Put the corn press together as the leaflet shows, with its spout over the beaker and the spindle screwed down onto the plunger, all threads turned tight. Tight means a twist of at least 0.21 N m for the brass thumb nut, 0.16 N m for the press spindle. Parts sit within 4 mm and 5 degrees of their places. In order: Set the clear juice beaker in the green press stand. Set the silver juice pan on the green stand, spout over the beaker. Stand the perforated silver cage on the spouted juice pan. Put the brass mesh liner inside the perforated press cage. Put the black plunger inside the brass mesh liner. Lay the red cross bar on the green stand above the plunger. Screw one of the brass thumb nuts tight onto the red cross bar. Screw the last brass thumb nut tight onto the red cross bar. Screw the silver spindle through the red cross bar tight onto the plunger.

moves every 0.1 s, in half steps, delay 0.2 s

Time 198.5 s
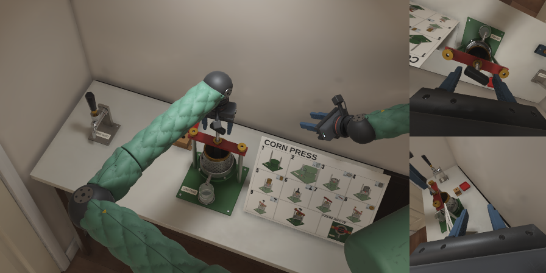C555 R577837503440556557569500573044e719744453 L505843497500600500400500505070e425793398

L501496498498406499500e514520507
L499498496501426498500
L499496497501460498500
hold
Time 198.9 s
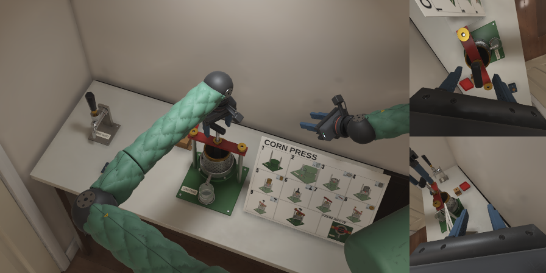C555 R577837503440556557569501573044e719744453 L505843497501600500423500437070e426796397

L499496497500498500500
L501498498
L501498498500504500460
L499498497500520500460
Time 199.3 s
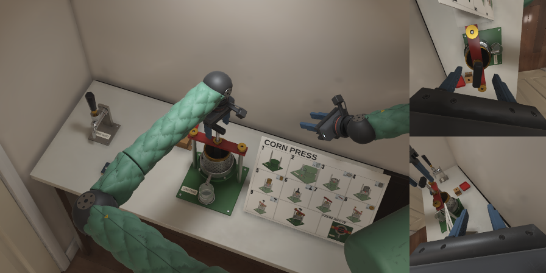C555 R577837503440556557569500573044e719744453 L505843497501600500431501428070e426797397

L499496497502544501460
L499496497502576501500e504486512
L499498497500600500500
L499498497500612500500
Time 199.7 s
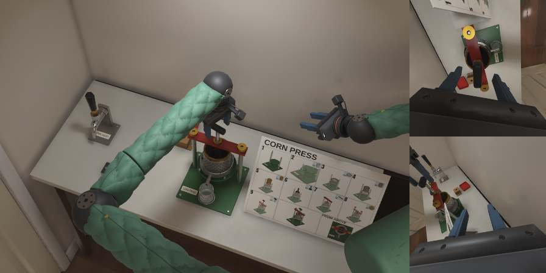C555 R577837503440556557569501573044e719744453 L505843497501600501417501445070e426795397

L499498496502614501500e505480515
L499496497502614501460
L497496497502618501469
L497498497500618500500
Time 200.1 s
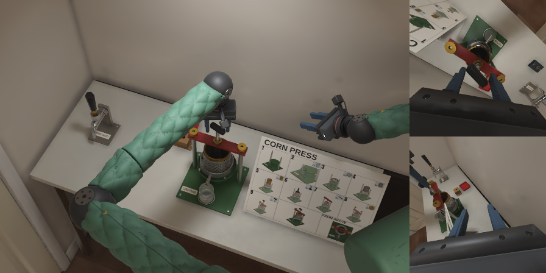C555 R577837503440556557569501573044e719744453 L505843497501600501402501520033e425790398

L497498497500618500500e504480512
L497498497502616501500
L497498497502616501500
L496498499502618501500
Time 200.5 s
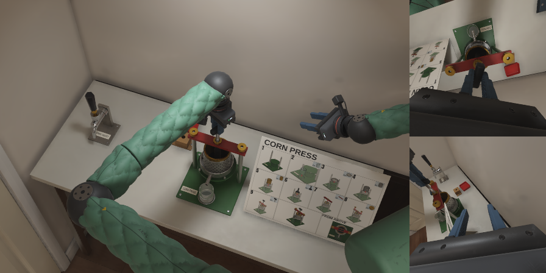C555 R577837503440556557569501573044e719744453 L505843497501600500449500586018e424786398

L497498497502618501500e508486513
L497498497502618501500
L496498499502610501540
L496498499502534501540
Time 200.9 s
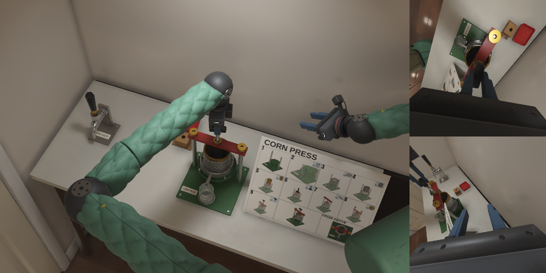C555 R577837503440556557569501573044e719744453 L505844497501600500530499595018e423783399

L496498499502446501540e509506510
L499498497500396500540
L499496496500384500520
L501498496498380499500
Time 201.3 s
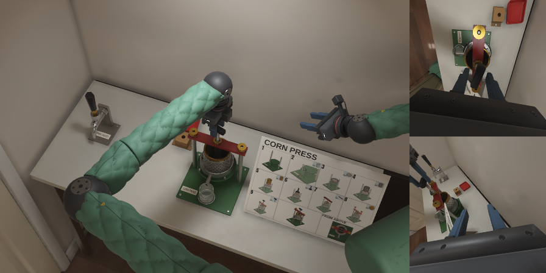C555 R577837503440556557569501573044e719745453 L504844498501600500536499593058e423783399

L499496497498382499500e514522509
L501498496498382499500
L499496497500384500500
L499498497500382500500e514522507
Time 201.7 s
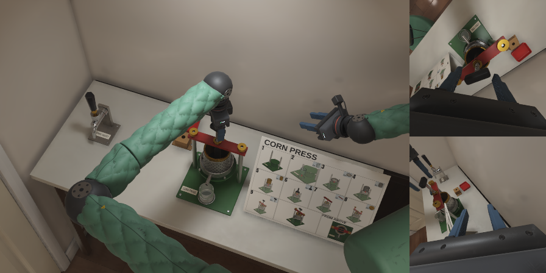C555 R576837503440556557569501573044e719745453 L505844497501600500454500589069e424787398

L499498497500384500500
L499498497498382499500
L499498496498384499500e514524507
L499498497498382499500
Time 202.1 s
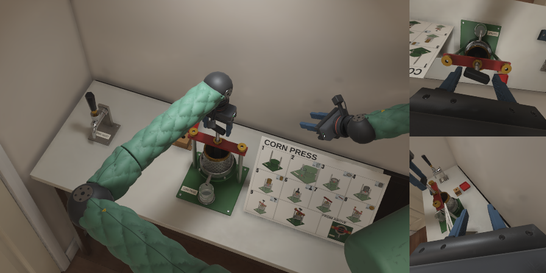C555 R577837503440556557569500573044e719744453 L505844497501600501403501525069e425792398

L501496498500386500500
L501498498500406500500
L499498496500428500500e512514509
L499496497500460500500
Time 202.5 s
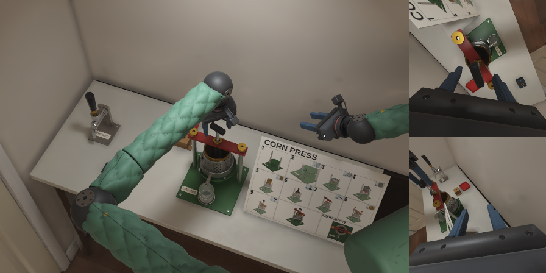C555 R577837503440556557569501573044e719744453 L505844498501600500416501446069e426796397

L499496497
hold
hold
L499498497500522500460
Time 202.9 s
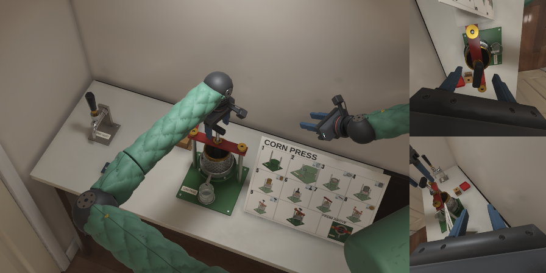C555 R577837503440556557569501573044e719744453 L505844497501600500431500427069e426797397

L499498497500548500460
L499496497502580501460
L499496497502602501460e504482512
L499498496500616500479
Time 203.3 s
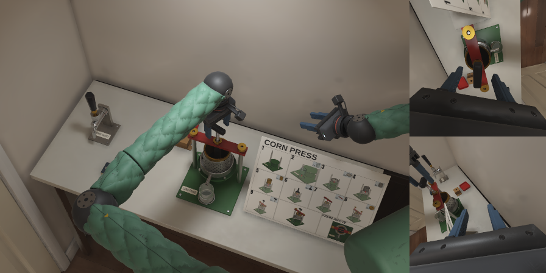C555 R577837503440556557569501573044e719745453 L505844498500600500412501452033e426795397

L499498496500616500500
L497498497500618500500e504482512
L497498497500616500500
L497498497500616500500
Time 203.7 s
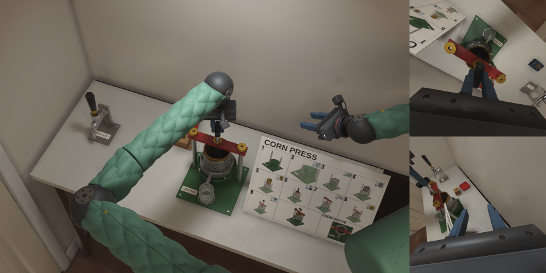C555 R577837503440556557569501573044e719744453 L505844497501600500403500523018e425791398

L497498497502616501500e503484510
L497498497502618501500
L497498497502616501500
L497498497502616501500
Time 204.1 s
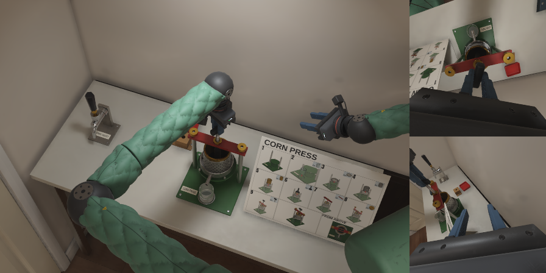C555 R577837503440556557569501573044e719744453 L505844497501600500461500592018e424787399

L496498499502616501500e506484513
L496498499502616501500
L496498499502602501540
L496498499502522501540
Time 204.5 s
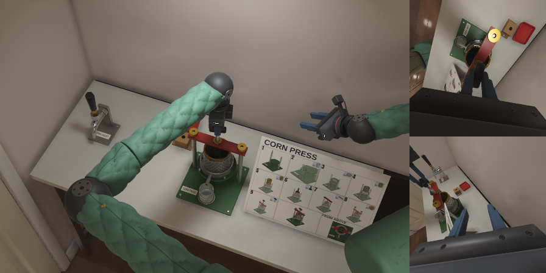C555 R577837503440556557569501573044e719745453 L505844497501600500532500595018e424783399

L496498499502440501540e510510508
L497498497500392500537
L499496497500382500500
L499498496500382500500e514522509
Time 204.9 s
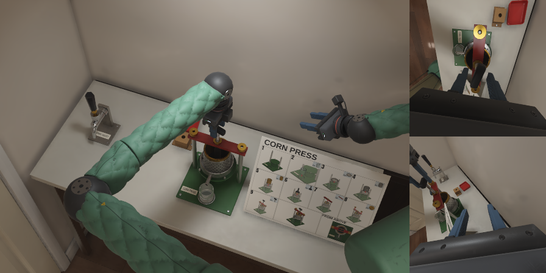C555 R576837503440556557569501573044e719744453 L505844497501600500532499595058e424784399

L501496496500384500500
L499496497498384499500
L499498497498384499500e512522507
L499498497500382500500
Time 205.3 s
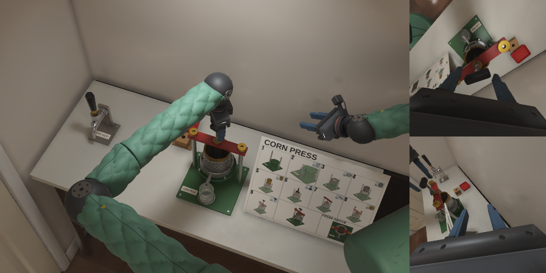C555 R577837503440556557569500573044e719744453 L505844497501600500443500582069e424788398

L499498497500382500500
L499498497500384500500e514524507
L499496497500382500500
L501496496500380500500
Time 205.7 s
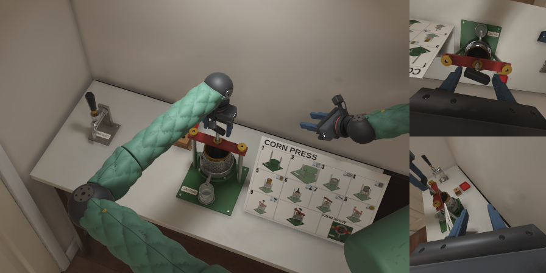C555 R577837503440556557569501573044e719744453 L505844497501600500403500523069e425792398

L501498496499384497500e513524505
L499498497501406498500
L499498497500432500500
L499498497500462500500
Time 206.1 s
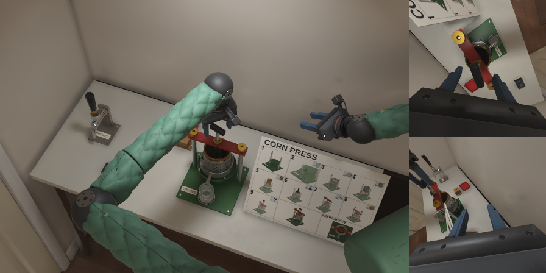C555 R577837503440556557569501573044e719744453 L505844497501600500417501445069e426796397

L499496497
hold
hold
L499496497500522500460
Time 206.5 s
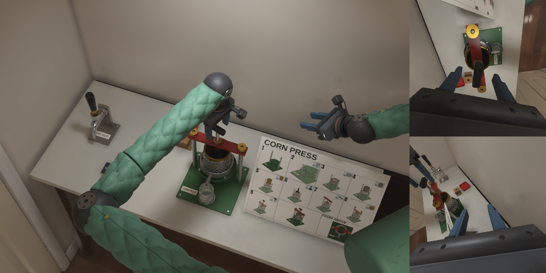C555 R577837503440556557569501573044e719744453 L505844497501600500432501427069e426797397

L501496498500548500460
L501498498500580500460
L499498497502604501471e502480511
L499498497502614501500
